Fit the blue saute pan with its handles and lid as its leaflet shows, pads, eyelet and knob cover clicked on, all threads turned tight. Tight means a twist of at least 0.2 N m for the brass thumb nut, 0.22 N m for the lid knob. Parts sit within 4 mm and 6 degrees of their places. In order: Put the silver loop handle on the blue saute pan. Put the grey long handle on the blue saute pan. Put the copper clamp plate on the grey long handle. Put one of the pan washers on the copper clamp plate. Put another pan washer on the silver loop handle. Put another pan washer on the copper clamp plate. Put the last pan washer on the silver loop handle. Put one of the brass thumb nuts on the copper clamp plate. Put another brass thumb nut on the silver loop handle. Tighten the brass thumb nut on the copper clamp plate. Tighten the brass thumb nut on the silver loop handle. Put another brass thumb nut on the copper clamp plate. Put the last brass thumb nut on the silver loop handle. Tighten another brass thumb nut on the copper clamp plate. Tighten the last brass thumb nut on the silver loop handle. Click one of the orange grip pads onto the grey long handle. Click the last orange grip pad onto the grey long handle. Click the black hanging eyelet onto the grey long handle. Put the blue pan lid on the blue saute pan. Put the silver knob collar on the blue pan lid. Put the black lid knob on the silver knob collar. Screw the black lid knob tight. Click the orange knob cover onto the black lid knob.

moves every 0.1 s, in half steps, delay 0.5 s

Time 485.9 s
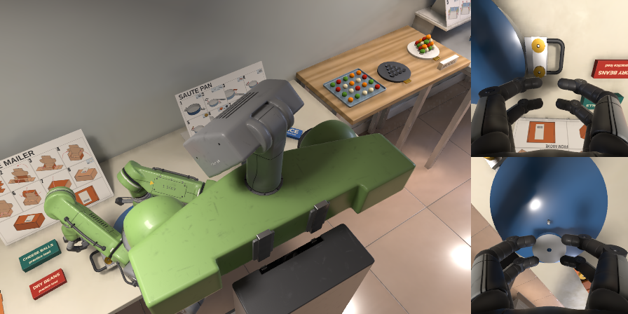C550 R416773411500600500496500600035t518474631i518525631m482524630r482475630e491713393 L366775393498600504415500447021t518519630i518482630m482483630r482518630e430735352

hold
R503512499
R503524499
R504520500
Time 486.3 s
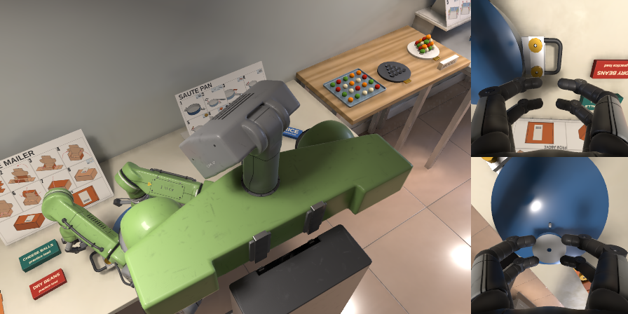C550 R415773410500600500496500600035t518474631i518525631m482524630r482475630e491713393 L365776392498600504415500447021t518519630i518482630m482483630r482518630e429735351

R504510500
hold
R503502499
hold
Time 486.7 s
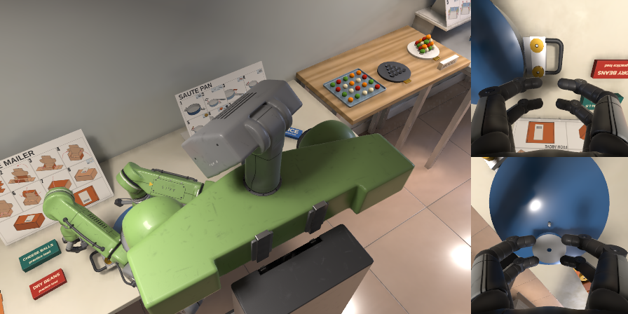C550 R416775410500600500496500600035t518474631i518525631m482524630r482475630e491713393 L365775393498600504415500447021t518519630i518482630m482483630r482518630e429735351

R503498499
hold
hold
R487500499
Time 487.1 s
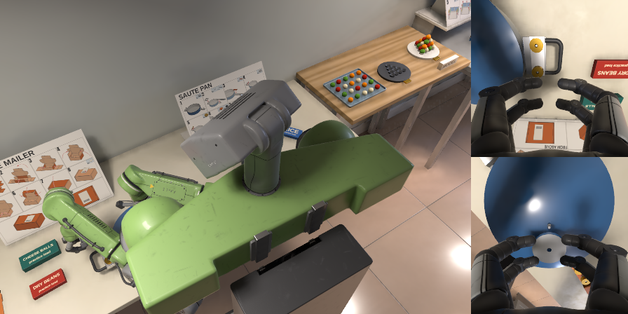C550 R416777411500600500496500600035t518474631i518525631m482524630r482475630e491715393 L365775393498600504415500447021t518519630i518482630m482483630r482518630e429735351

R472502499
R466504498
R470504498i499493497m499495498r499507497
R484506497t500504499m499494498r499508497
R498510499i499492496r499508497
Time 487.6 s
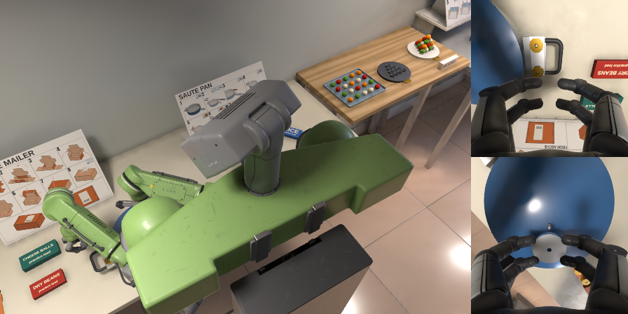C550 R415777411500600500496500600035t518474631i518525631m482524630r482475630e491715393 L365775393498600504415500447021t518519630i518482630m482483630r482518630e429735351

R504512500t500503499i499493497m499495498r499507497
R504512500t500502499i499494497m499496498r499506498
Ri499494497m499496498r499506498
Rm499496499r499506498
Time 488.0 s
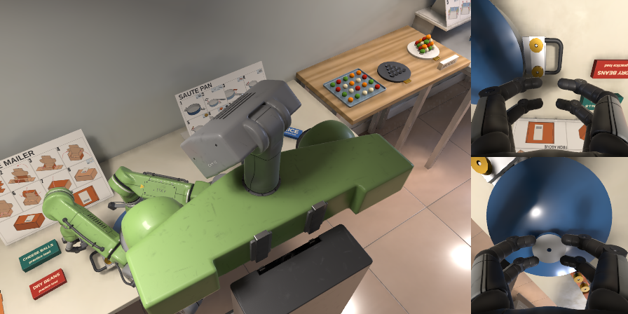C550 R408779410501600500496500600035t518474631i518525631m482524630r482475630e484713394 L365776393498600504415500447021t518519630i518482630m482483630r482518630e429735351

Ri499495498m499496499r499506498
hold
R503500499
R503506499
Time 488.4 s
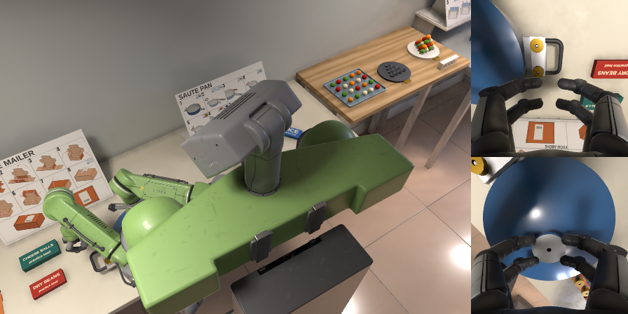C550 R408781410500600500496500600035t518473631i518525630m482524630r482475631e484714394 L365775393498600504415500447021t518519630i518482630m482483630r482518630e430735351

R503514499
R503518499
R503516499
R504512500
Rt500503499i499494498m499495498r499507497
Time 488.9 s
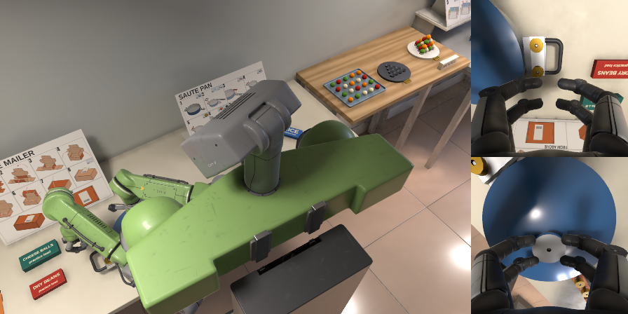C550 R408782410500600500496500600035t518473631i518525630m482524630r482475631e484714394 L365775393498600504415500447021t518519630i518482630m482483630r482518630e429735351

Rt500504499i499493497m499495498r499507497
Rt500502499i499495498m499497499r499505498
Ri499495498m499497499r499505498
Ri499495498m499497499r499505498
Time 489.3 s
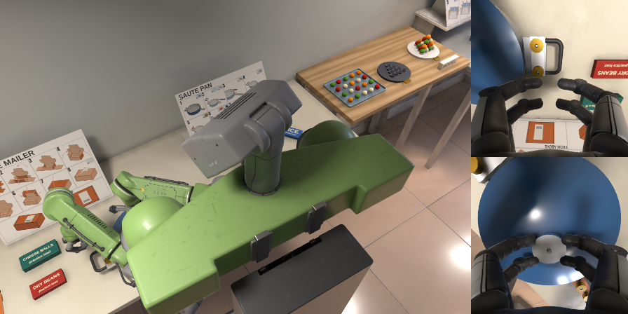C550 R408784410500600500496500600035t518474631i518525630m482524630r482475630e484715394 L365775393498600504415500447021t518519630i518482630m482483630r482518630e429735351

Ri499495498m499497499r499505498
R503496497
hold
hold
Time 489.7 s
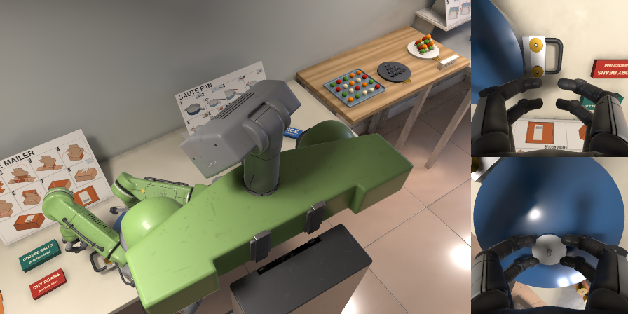C550 R408786411500600500496500600034t518474631i518524630m482523630r482476630e484715394 L365776393498600504415500447021t518519630i518482630m482483630r482518630e429735351

hold
Ri499496499m499498500r499504499
Rt500501500i500499500m500499500r500501500
Rt500499500i500501500m500501500r500499500
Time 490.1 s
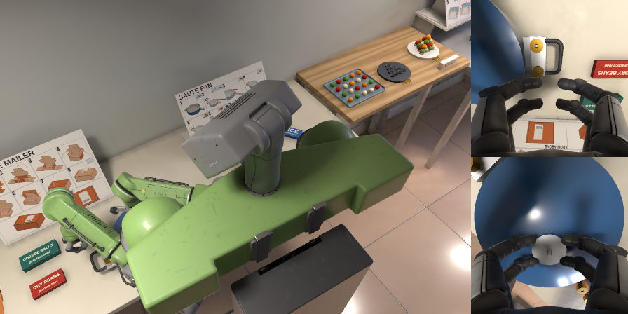C550 R408785410500600500496500600034t518474630i518524630m482523630r482476630e484715394 L365775393498600504415500447021t518519630i518482630m482483630r482518630e429735351

Rt500498500i500501500
Rt500497500i500502500m500502500r500498500
Rt500497500i500503500m500503500r500497500
Rt500496500i500505500m500507500r500495500
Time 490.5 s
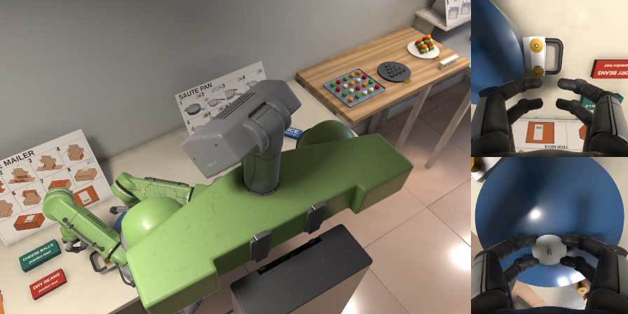C550 R408785410500600500496500600034t518474630i518525630m482524630r482476630e484715394 L365775393498600504415500447021t518519630i518482630m482483630r482518630e430735351

Rr500495500
Rm500504500
hold
R503496499i500501500
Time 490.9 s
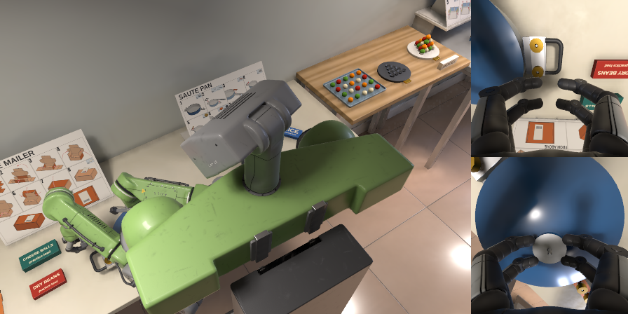C550 R408785410500600500496500600039t518472630i518526630m482525630r482474630e484715394 L365775393498600504415500447021t518519630i518482630m482483630r482518630e430735351

R503478499
R504458500
R504448500
R503452499
R502470501
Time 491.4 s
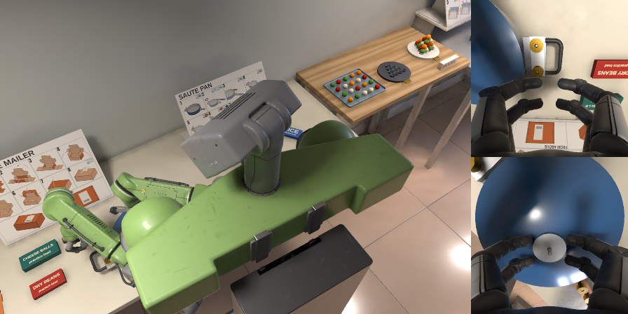C550 R408785410500600500496500600047t518468630i518531631m482531630r482469630e484715394 L365775393498600504415500447021t518519630i518482630m482483630r482518630e429735351

R503488499
R503498499
hold
hold
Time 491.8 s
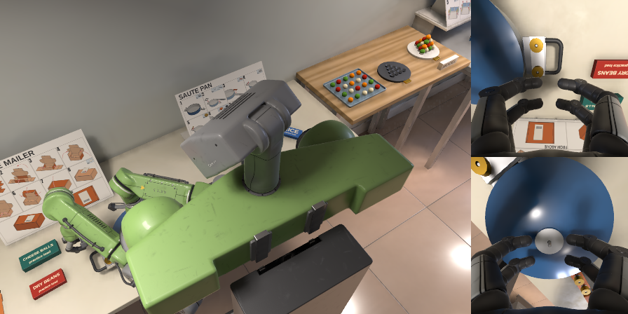C550 R409778410500600500496500600047t518468630i518531631m482531630r482469630e485713394 L365775393498600504415500447021t518519630i518482630m482483630r482518630e429735351

Rt500496506i500505506m500505506r500495506
Rt500483514i500518514m500518514r500481514
Rt500472516i500533516m500533516r500467516
Rt500466510i500535510m500535510r500465510
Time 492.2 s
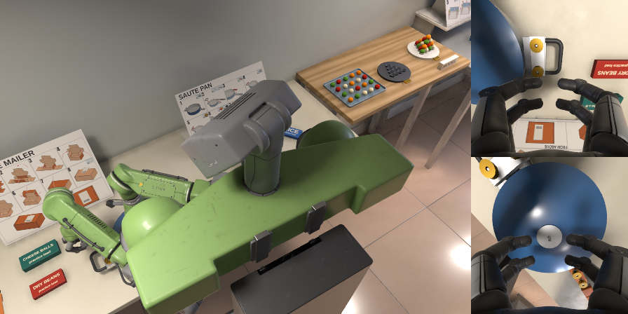C550 R408775410500600500496500600047t518468630i518531631m482531630r482469630e484711394 L365775393498600504415500447021t518519630i518482630m482483630r482518630e429735351

hold
Rt501486499i500511499m500511499r500489499
Ri500503499
Rr500499500
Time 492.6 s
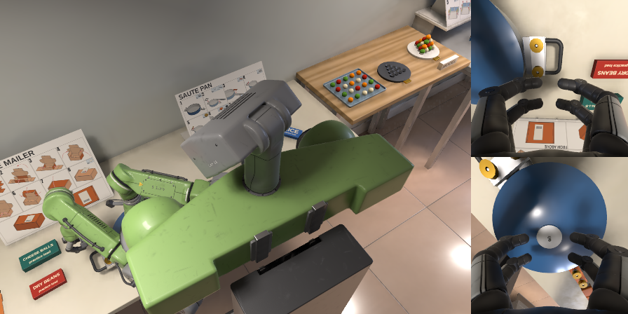C550 R408775410500600500496500600070t518457641i518543641m482543641r482457641e484711394 L365775393498600504415500447021t518519630i518482630m482483630r482518630e430735351

R503496499t500505500i500497500m500498500r500503500
R503482499t500512500i500492500m500492500r500509500
R503464499t500512500i500488500m500488500r500512500
R504448500t500509500i500489500m500489500r500511500e497486501
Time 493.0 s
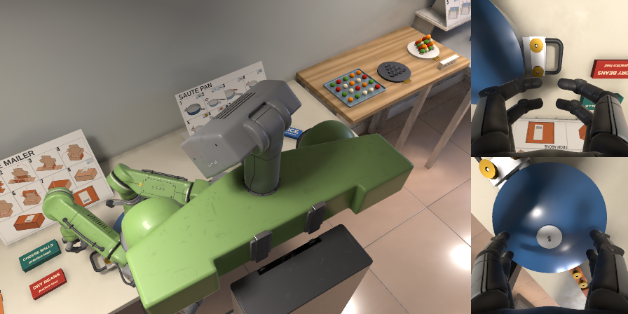C550 R408775410500600500496500600126t518427647i518573647m482573647r482427647e484711394 L365775393498600504415500447021t518519630i518482630m482483630r482518630e429735351

R504440500t500506500i500489500m500489500r500511500e497484501
R503446499t500505500i500489500m500489500r500511500
R503458499t500505500i500489500m500489500r500511500
R503478499t500505500i500489500m500489500r500511500
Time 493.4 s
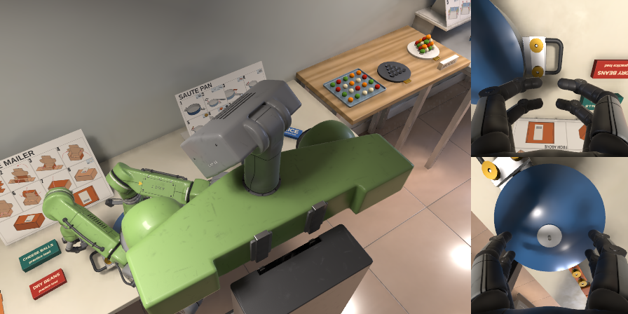C550 R408772410500600500496500600117t519435647i518568647m482568647r482433647e484711394 L365775393498600504415500447021t518519630i518482630m482483630r482518630e429735351

Rt500507500i500489500m500489500r500512500
Rt500508500i500489500m500489500r500512500
Rt500508500i500488500m500489500r500512500
R505498498t500508500i500488500m500488500r500512500
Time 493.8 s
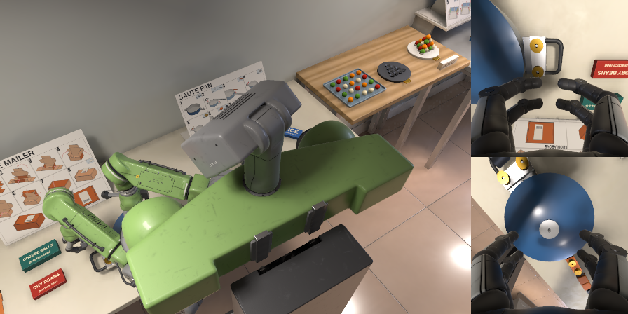C550 R408762410500600500496500600094t519443647i518554647m482554647r482446647e484707394 L365775393498600504415500447021t518519630i518482630m482483630r482518630e429735351

Rt500508500i500495500m500494500r500505500
Rt500509500i500495500m500495500r500505500
Rt500511500i500497500m500496500
Rt500502499i500495499m500495499r500505499
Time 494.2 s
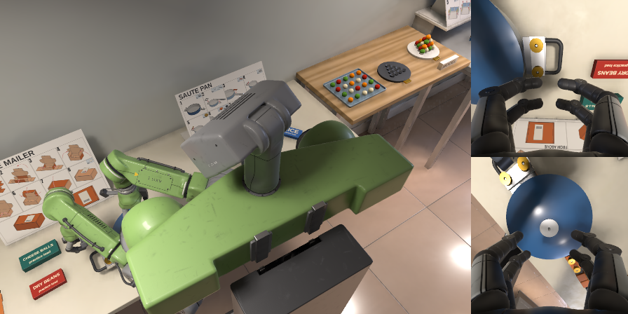C550 R408760410500600500496500600073t519452647i518541647m482541647r482460647e484705394 L365775393498600504415500447021t518519630i518482630m482483630r482518630e429735352

Rt500505499i500489498m500489498r500510498
Rt500504500i500499500m500499500r500500499
Rt500505500i500497500m500497500r500503500
Rt500502500i500505501m500505501r500495501
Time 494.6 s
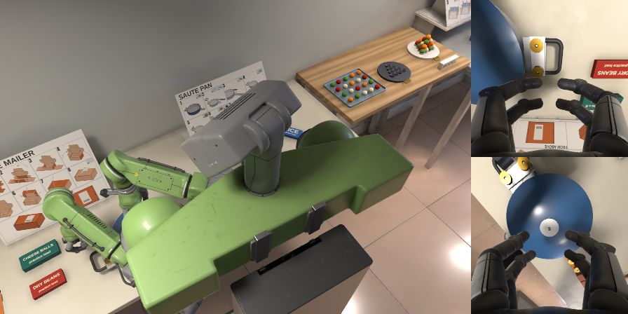C550 R409760410500600500496500600054t519462647i518532647m482533647r482468647e484705394 L365775393498600504415500447021t518519630i518482630m482483630r482518630e429735351

hold
Rm500503500
hold
hold
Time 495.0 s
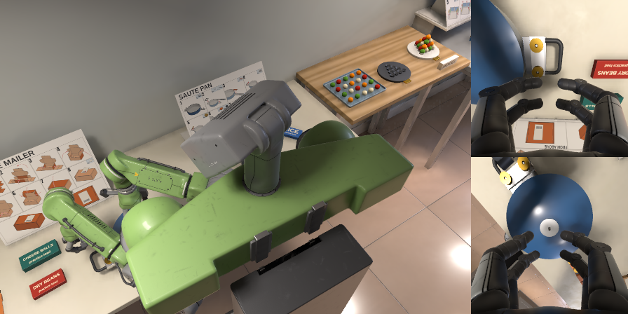C550 R408760410500600500496500600041t519469647i518526646m482526646r482474646e484705394 L365775393498600504415500447021t518519630i518482630m482483630r482518630e429735351

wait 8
R502500501
hold
hold
hold
B502498500
B507493500
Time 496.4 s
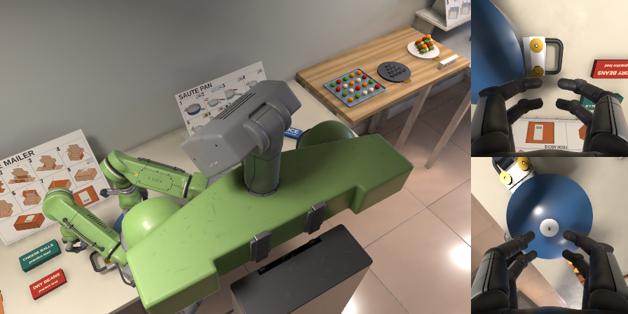C550 R408760410500600500496500600044t519470646i518530647m482530646r482470646e484705394 L365775393498600504415500447021t518519630i518482630m482483630r482518630e429735351

B514485500
R505500504 B521477500
B528469499
B534462499
B539457499
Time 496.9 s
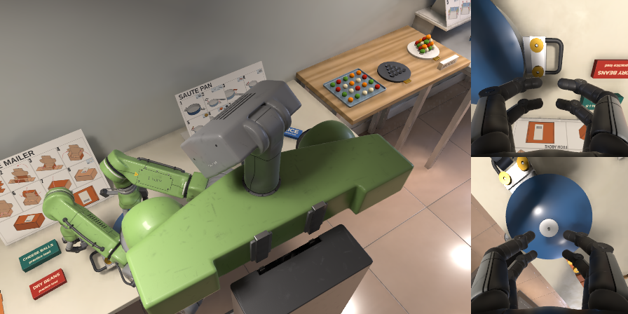C550 R408760411500600500496500600044t519470646i518530647m482530646r482470646e484705395 L365775393498600504415500447021t518519630i518482630m482483630r482518630e430735352

B542453499
B545450499
B546449499
B546449499
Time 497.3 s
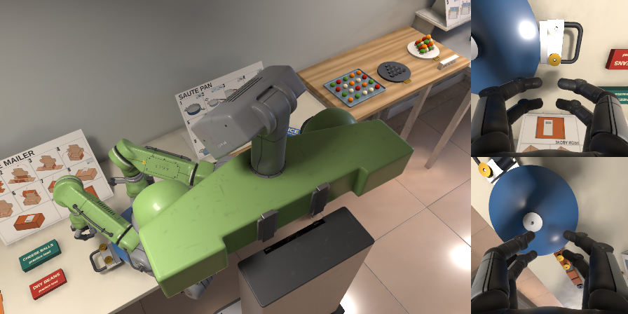C550 R413760424500600500496500600044t519470646i518530647m482530646r482470646e488706406 L370775407498600504415500447021t518519630i518482630m482483630r482518630e434735363

B545451499
B543453500
B539457500
B534462499
